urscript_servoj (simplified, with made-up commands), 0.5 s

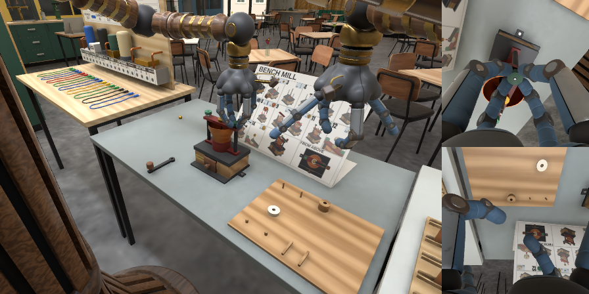R joints 80 76 -98 129 74 -93 5, 499 -370 1048, 0 0 -100, 71 71 0, 46, tips 0 -33 163, 146 0 158, 0 33 163, -146 0 158. L joints 22 69 -96 112 68 -92 158, 519 -55 987, 0 0 -100, -38 -92 0, 20, tips 0 19 179, 20 0 179, 0 -21 179, -20 0 179. Torso joints 460. Base. Camera -72 -517 1343, 64 57 -52, 67 -74 0
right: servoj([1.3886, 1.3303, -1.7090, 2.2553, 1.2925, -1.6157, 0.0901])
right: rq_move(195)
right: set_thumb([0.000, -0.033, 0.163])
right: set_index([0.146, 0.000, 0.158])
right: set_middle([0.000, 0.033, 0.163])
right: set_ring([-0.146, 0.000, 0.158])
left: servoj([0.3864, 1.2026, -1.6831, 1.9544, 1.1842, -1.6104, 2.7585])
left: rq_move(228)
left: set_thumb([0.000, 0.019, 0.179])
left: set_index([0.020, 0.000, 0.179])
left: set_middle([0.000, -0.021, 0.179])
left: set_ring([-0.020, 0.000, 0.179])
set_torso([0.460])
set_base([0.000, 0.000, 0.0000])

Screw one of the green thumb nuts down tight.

right: servoj([1.3888, 1.3293, -1.7109, 2.2547, 1.2906, -1.6148, 0.0895])
right: set_ring([-0.145, 0.000, 0.158])
left: servoj([0.3725, 1.2875, -1.7455, 1.9542, 1.2368, -1.5240, 2.0812])
left: rq_move(248)
left: set_thumb([0.000, 0.010, 0.174])
left: set_index([0.008, 0.001, 0.172])
left: set_middle([0.001, -0.008, 0.172])
left: set_ring([-0.006, 0.000, 0.172])
set_torso([0.461])
set_base([0.000, 0.000, -0.0001])
